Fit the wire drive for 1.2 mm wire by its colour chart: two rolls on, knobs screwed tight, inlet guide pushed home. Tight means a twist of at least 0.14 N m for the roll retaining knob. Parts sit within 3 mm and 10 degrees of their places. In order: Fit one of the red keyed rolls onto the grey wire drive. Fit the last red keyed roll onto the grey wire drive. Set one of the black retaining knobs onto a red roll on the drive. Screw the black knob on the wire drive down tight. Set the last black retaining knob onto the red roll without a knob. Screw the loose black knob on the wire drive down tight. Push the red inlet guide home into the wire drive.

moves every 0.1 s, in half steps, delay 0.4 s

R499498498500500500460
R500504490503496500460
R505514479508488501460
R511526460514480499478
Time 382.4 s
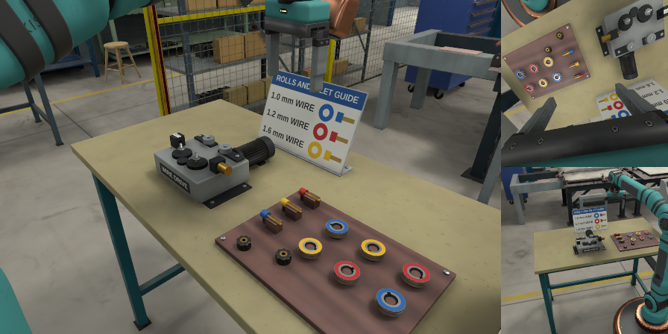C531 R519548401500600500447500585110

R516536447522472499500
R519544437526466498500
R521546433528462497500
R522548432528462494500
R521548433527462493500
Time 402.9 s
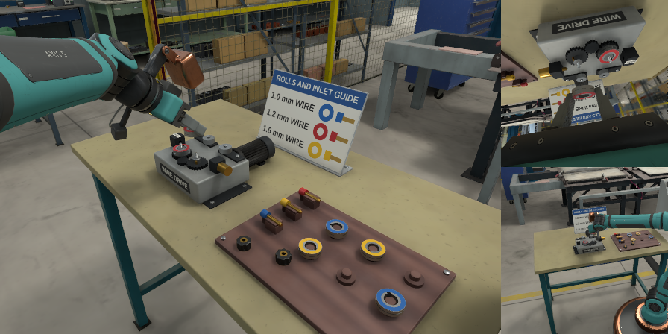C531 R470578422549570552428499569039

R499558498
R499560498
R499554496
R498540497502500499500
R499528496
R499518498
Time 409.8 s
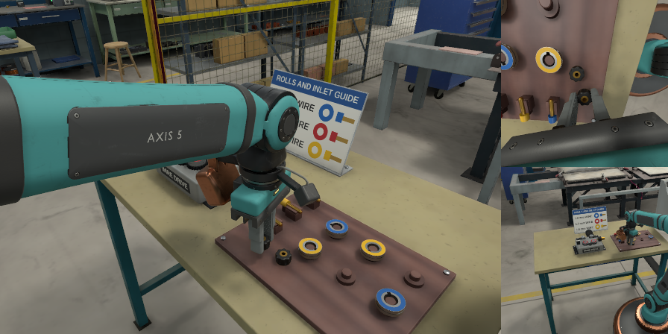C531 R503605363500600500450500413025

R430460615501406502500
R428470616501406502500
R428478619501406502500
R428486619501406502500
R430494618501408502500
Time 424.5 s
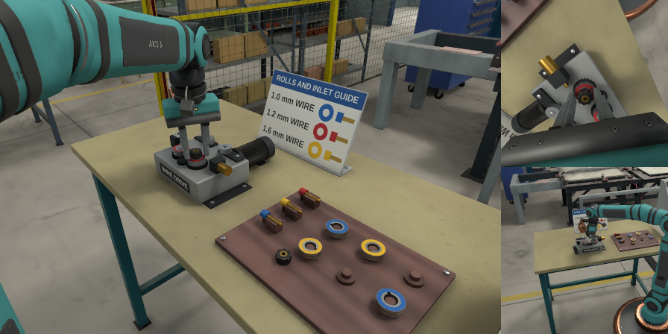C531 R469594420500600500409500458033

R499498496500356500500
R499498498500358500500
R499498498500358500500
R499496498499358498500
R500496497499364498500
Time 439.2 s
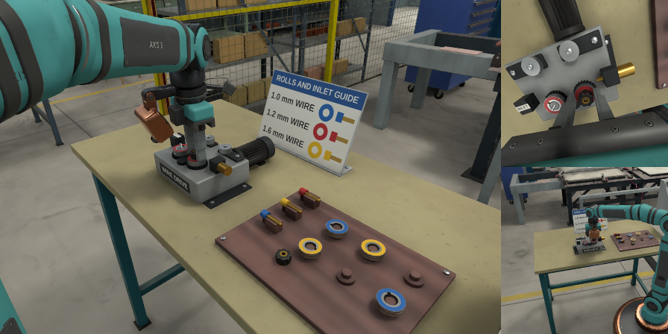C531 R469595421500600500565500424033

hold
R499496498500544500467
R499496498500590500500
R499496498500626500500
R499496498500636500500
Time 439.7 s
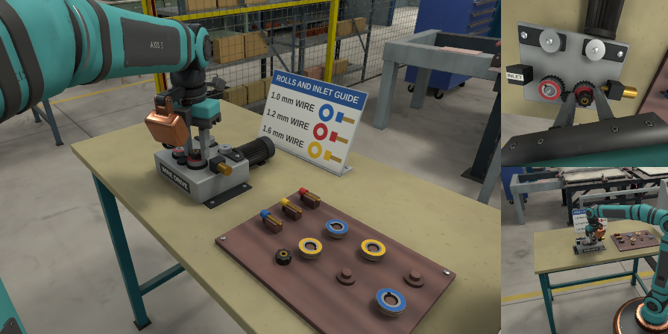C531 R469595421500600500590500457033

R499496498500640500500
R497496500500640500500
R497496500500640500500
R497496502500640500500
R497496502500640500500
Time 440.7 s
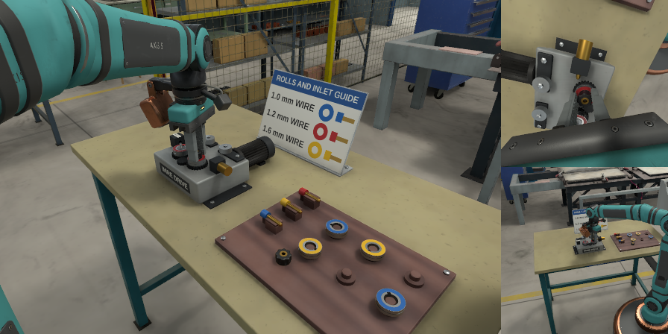C531 R469595420500600500454500411025

R499496508502640499500
R501496509502640499500
R501496509502640499500
R503496508502640499500
R503496508500640497500
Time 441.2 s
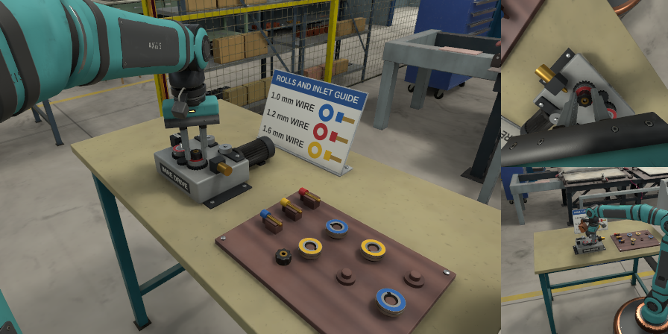C531 R469595419500600499400500502025

R506496508500638497500
R505496506500630497500
R506496505500618497500
R508496504500600497500
R507496503498582497500
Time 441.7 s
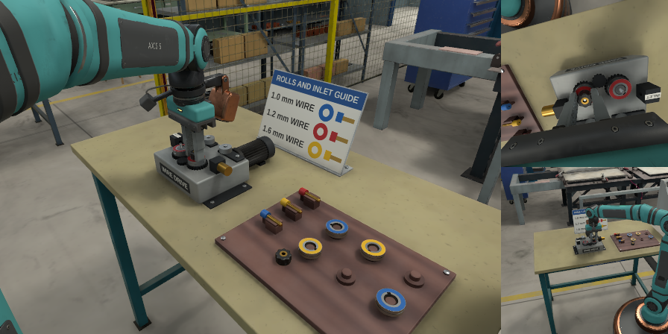C531 R468595420499600500449500586025

R504496502500558497500
hold
hold
hold
hold
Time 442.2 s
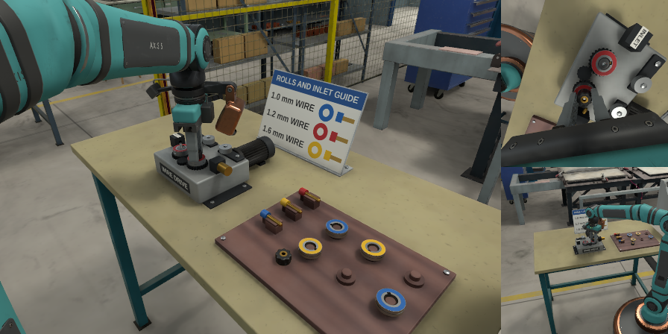C531 R469595420499600500517501599025

R500496503502506499512
hold
hold
hold
R500488497
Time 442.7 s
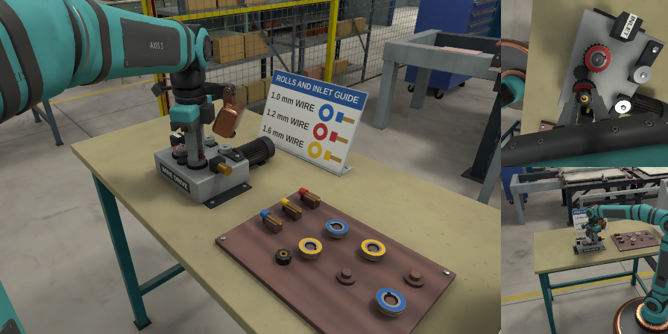C531 R469595420500600500528500596031

R500472497
R508458487500496500500
R521452465500488500500
R536460444500476500505
R544472428500464500500
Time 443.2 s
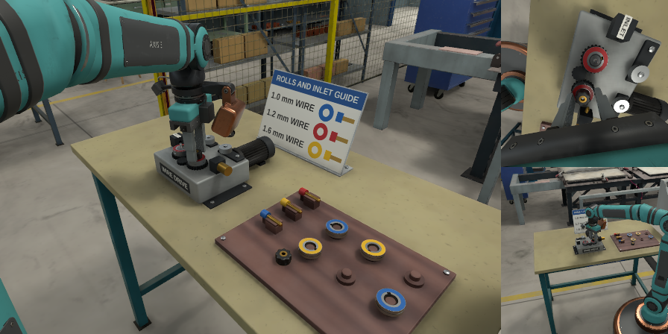C531 R469594421500600500530500595037

R551488424500458500500
R551498421500454500500
R551504421500452500500
R551508421499450498500
R550512422499450498500
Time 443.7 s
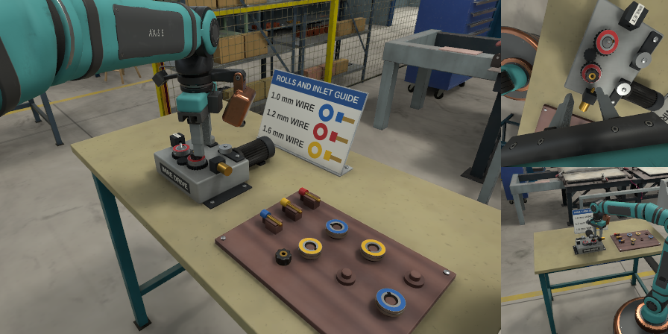C531 R476587410500600500513500599042

R550514422499452498500
R550516422500452500500
R551516424500452500500
R551518424502452499500
R549520425502452499500
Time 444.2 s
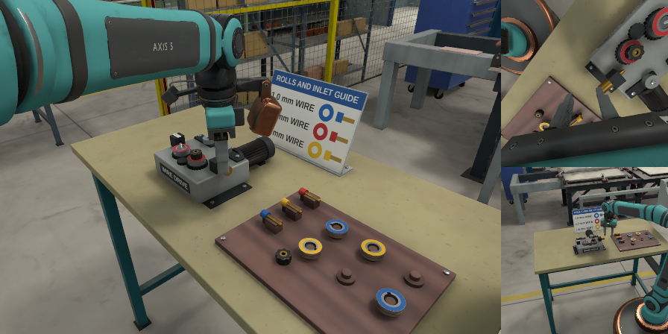C531 R487589394500600500477500597042

R549522425500452497500
R549524425499452498500
R549524425499452498500
R548526426500452500500
R547528429500452500500
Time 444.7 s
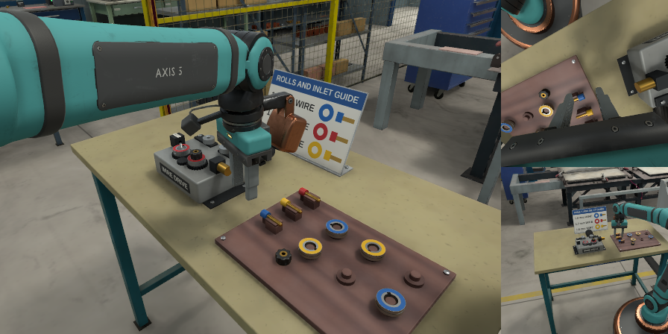C531 R497593380499600501448499585042

R545530433499454498500
R537526441499460498500
R527522456499470498500
R516514471500482500500
hold
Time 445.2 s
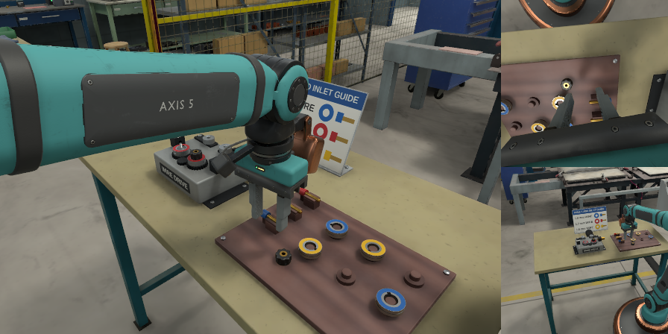C531 R508599365499600501421499562042

hold
hold
hold
hold
R498510501
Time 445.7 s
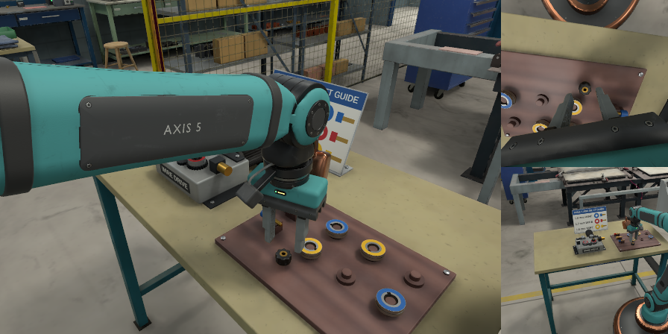C531 R513603358500600500412500547042

R497524502
R497536502
R498540501
R499536498
R499526498
R499512498
hold
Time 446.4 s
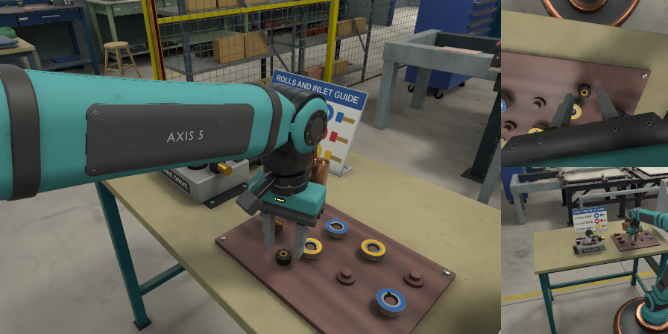C531 R513607358500600500412500547042

hold
hold
R497498500500498500460
R497498500500498500460
R499498498500500500471
R499498498
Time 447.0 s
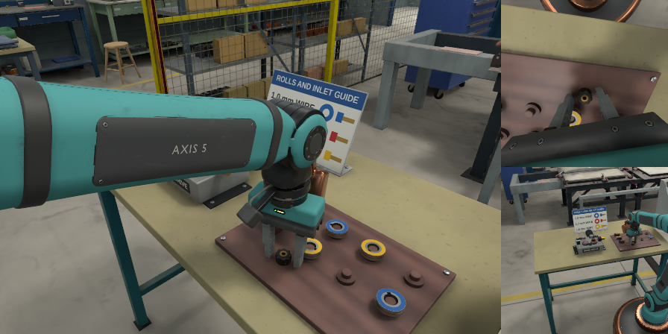C531 R513611358500600500412500547042

R499490498
R497474500502498499500
R495454506502490499500
R487436517500476500500
R478430528500458500500
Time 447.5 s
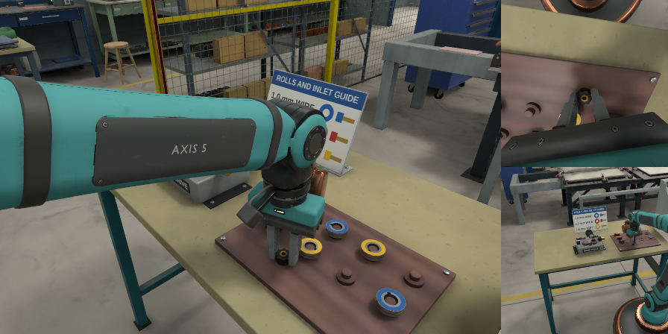C531 R513611358499600500412500547025

R468434541500438500500
R462440550500424500500
R455448557500416500500
R453456561500412500500
R451462565501412502500
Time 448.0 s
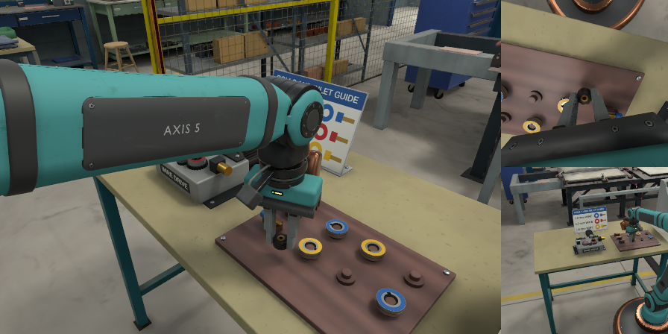C531 R510601361500600500405500533025

R449466566501412502500
R449470569501412502500
R447476570500410500500
R447478570500410500500
R446482569500412500500
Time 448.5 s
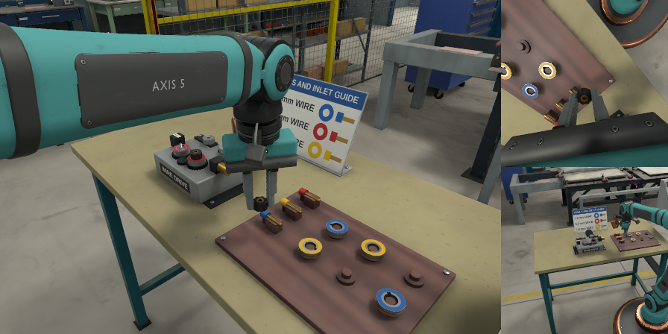C531 R502592372501600500403501478025

R446482569501412502500
R446486571501412502500
R446486571501410502500
R446490571500412500500
R447492570500412500500
